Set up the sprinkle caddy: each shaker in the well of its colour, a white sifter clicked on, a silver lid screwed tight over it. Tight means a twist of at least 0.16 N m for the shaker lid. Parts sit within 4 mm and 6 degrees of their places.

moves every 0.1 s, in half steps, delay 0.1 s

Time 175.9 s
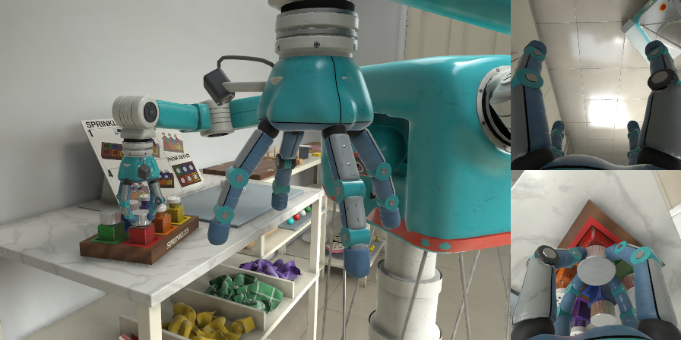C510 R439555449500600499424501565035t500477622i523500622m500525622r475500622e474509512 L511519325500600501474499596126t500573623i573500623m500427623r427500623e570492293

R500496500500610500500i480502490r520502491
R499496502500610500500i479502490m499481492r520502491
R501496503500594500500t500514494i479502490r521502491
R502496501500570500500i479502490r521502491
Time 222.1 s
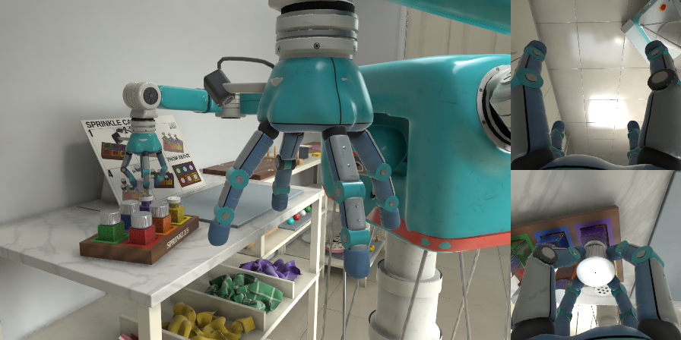C510 R431547491500600500594500533035t500476622i524500622m500524622r476500622e482498542 L511519325500600501474499596126t500573623i573500623m500427623r427500623e570492293

R502516501e500502500
R503520499
R501516498
R502516501
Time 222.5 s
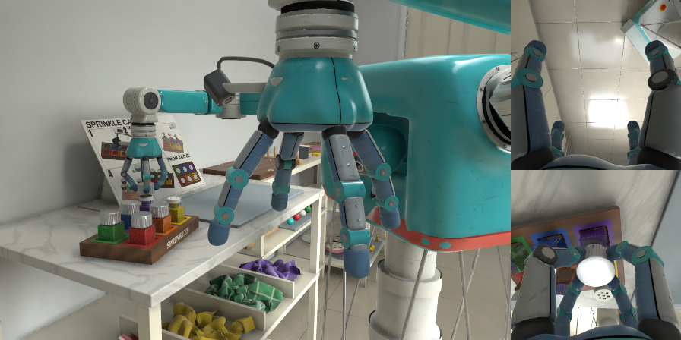C510 R431551491500600500594500533035t500476622i524500622m500524622r476500622e482499542 L511519325500600501474499596126t500573623i573500623m500427623r427500623e570492293

R502514501
R502512501
R500508500500502500500
R502504501500516500500
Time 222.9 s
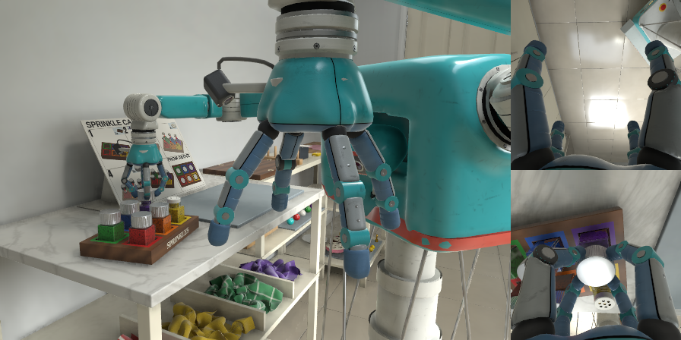C510 R431554491500600500594500533035t500476622i524500622m500524622r476500622e482501542 L511519325500600501474499596126t500573623i573500623m500427623r427500623e570492293

R502498501500536500500
R502496501500568500500
R500496500500596500500
R500496500500608500500
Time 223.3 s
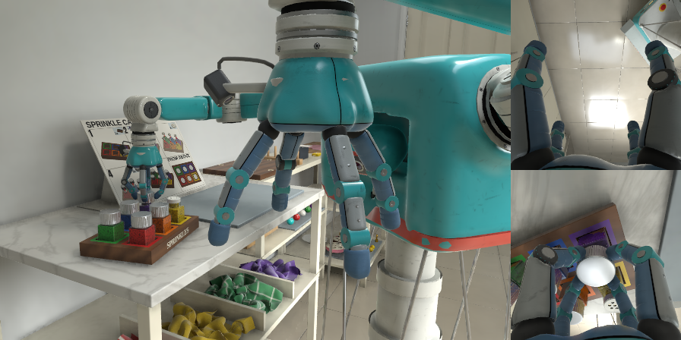C510 R431555491500600500599500486035t500476622i524500622m500524622r476500622e482501541 L511519325500600501474499596126t500573623i573500623m500427623r427500623e570492293

R500496500500610500500e500498500
R502496501500610500500
R502496501500612500500
R500496500500612500500
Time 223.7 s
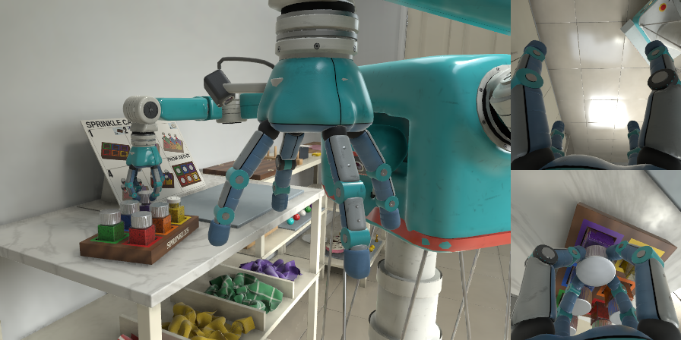C510 R431555491500600500557500418035t500476622i524500622m500524622r476500622e482502541 L511519325500600501474499596126t500573623i573500623m500427623r427500623e570492293

R500496500500612500500
R500496500499610502500
R502496501501610503500e498498499
R502496501500610500500t500519491i473501486m501473485r528501484
